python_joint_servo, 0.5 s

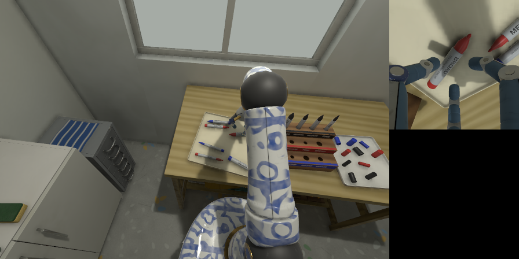R joints -14 47 -21 88 21 49 -27, 585 2 58, 0 1 -100, 98 21 0, 48, tips 0 -32 147, 28 16 146, -27 16 147. Torso joints 533. Base. Camera 14 161 750, 61 8 -79, 13 -99 0
arm.servo_j([-0.252, 0.826, -0.374, 1.534, 0.374, 0.854, -0.472])
arm.gripper.move(0.048)
arm.move_thumb(0.000, -0.032, 0.147)
arm.move_index(0.028, 0.016, 0.146)
arm.move_middle(-0.027, 0.016, 0.147)
torso.move(0.533)
base.move(0.000, 0.000, 0.000)

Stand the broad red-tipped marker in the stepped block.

arm.servo_j([-0.231, 0.888, -0.346, 1.538, 0.393, 0.785, -0.489])
arm.gripper.move(0.047)
arm.move_middle(-0.027, 0.016, 0.146)
